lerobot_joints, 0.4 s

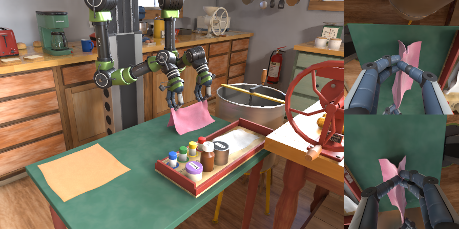R joints -28 -7 124 -21 -83 -150, 427 -79 106, 0 1 -100, -99 11 0, 0, tips 0 -8 141, 12 4 143, -12 1 145. L joints -21 -6 123 -11 -79 -165, 452 100 106, 0 0 -100, 100 -8 0, 0, tips 0 -1 140, 12 -10 144, -12 -9 145. Torso joints 601. Base. Camera 1218 -894 582, -64 65 -41, 70 71 2
{"right_j1.pos": -28.1, "right_j2.pos": -7.1, "right_j3.pos": 124.4, "right_j4.pos": -20.9, "right_j5.pos": -83.0, "right_j6.pos": -149.5, "right_grip.pos": 0, "right_thumb_x.pos": 0.0, "right_thumb_y.pos": -8.3, "right_thumb_z.pos": 141.4, "right_index_x.pos": 11.5, "right_index_y.pos": 4.1, "right_index_z.pos": 143.0, "right_middle_x.pos": -11.5, "right_middle_y.pos": 1.0, "right_middle_z.pos": 144.9, "left_j1.pos": -21.2, "left_j2.pos": -5.7, "left_j3.pos": 123.1, "left_j4.pos": -10.9, "left_j5.pos": -78.6, "left_j6.pos": -165.1, "left_grip.pos": 0, "left_thumb_x.pos": 0.0, "left_thumb_y.pos": -0.6, "left_thumb_z.pos": 139.8, "left_index_x.pos": 11.5, "left_index_y.pos": -10.2, "left_index_z.pos": 144.5, "left_middle_x.pos": -11.5, "left_middle_y.pos": -8.7, "left_middle_z.pos": 145.1, "t1.pos": 601.0, "forward.pos": 0.0, "left.pos": 0.0, "turn_left.pos": 0.0}

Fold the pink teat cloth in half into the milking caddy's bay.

{"right_j1.pos": -25.1, "right_j2.pos": -1.6, "right_j3.pos": 126.3, "right_j4.pos": -19.1, "right_j5.pos": -89.2, "right_j6.pos": -154.5, "right_grip.pos": 0, "right_thumb_x.pos": 0.0, "right_thumb_y.pos": 7.2, "right_thumb_z.pos": 133.2, "right_index_x.pos": 11.5, "right_index_y.pos": -5.4, "right_index_z.pos": 138.5, "right_middle_x.pos": -11.5, "right_middle_y.pos": -15.9, "right_middle_z.pos": 135.9, "left_j1.pos": -20.8, "left_j2.pos": 0.9, "left_j3.pos": 123.7, "left_j4.pos": -10.5, "left_j5.pos": -85.7, "left_j6.pos": -166.8, "left_grip.pos": 0, "left_thumb_x.pos": 0.0, "left_thumb_y.pos": -14.0, "left_thumb_z.pos": 132.0, "left_index_x.pos": 11.5, "left_index_y.pos": 3.5, "left_index_z.pos": 138.3, "left_middle_x.pos": -11.5, "left_middle_y.pos": 7.8, "left_middle_z.pos": 137.1, "t1.pos": 601.0, "forward.pos": 0.0, "left.pos": -0.1, "turn_left.pos": 0.0}
